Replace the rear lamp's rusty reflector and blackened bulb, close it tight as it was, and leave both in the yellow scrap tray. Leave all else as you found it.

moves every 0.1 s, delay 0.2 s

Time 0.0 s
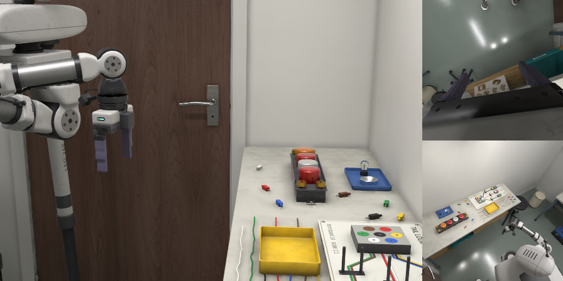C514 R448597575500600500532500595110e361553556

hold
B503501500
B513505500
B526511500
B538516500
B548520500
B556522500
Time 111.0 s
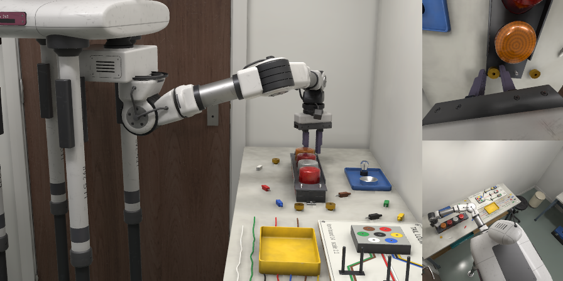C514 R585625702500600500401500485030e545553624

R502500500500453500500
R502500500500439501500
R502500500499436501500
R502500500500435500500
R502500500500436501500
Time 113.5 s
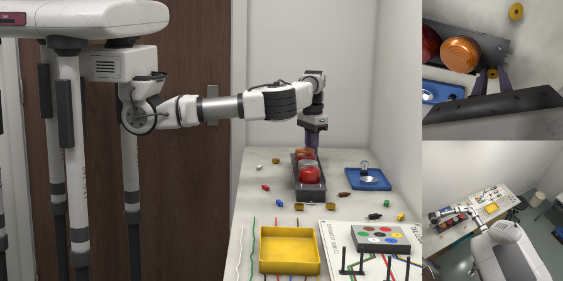C514 R584624702501600501453500588023e547569621

hold
hold
hold
hold
hold
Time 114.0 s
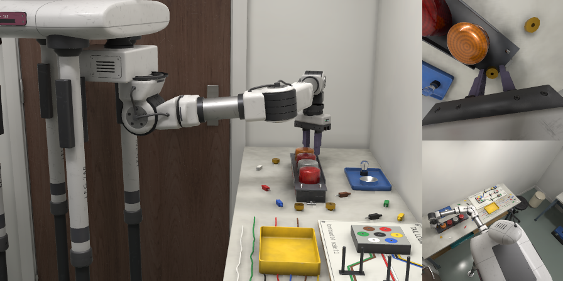C514 R584625703501600500432500574030e548570622

hold
R500499500500525500500e500502500
R500499500500550500500
R500500500500562499500
R500500500500562499500
R500500500501563499500
R501500500501563499500
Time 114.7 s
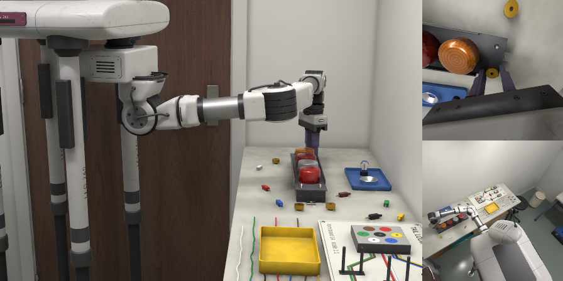C514 R585625703500600500481500598030e548570622

R500500499500563499500
R500500500500563499500
R500500500500563499500
R500499500500563499500
R500499500500563499500
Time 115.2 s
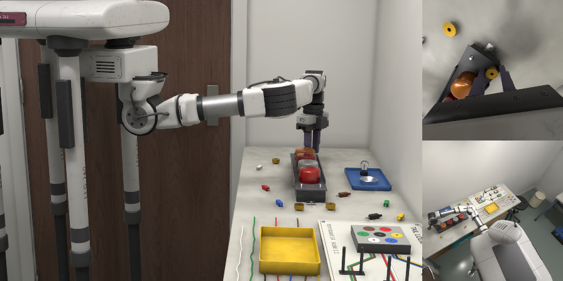C514 R584625702500600500580500560030e547567622

R500500500501563499500
R500500500501563499500
R500500500500563499500
R500500500500563499500
R500500500500563499500
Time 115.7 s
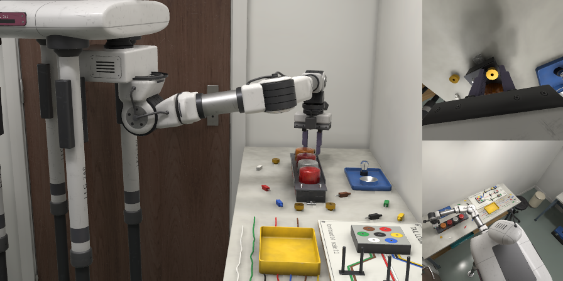C514 R585624702500600500589500455030e547564622

R500499500501563499500
R500499500500563499500
R500500500500563500500
R501500500500563499500
R500500499501563499500
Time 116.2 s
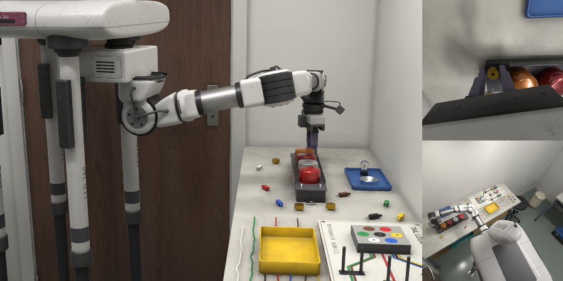C514 R584624702500600500499500400030e546559623

R500499500501563499500
R500499500500563500500
R500500501500559500470
R500500500500538499500
R500500499500511499500
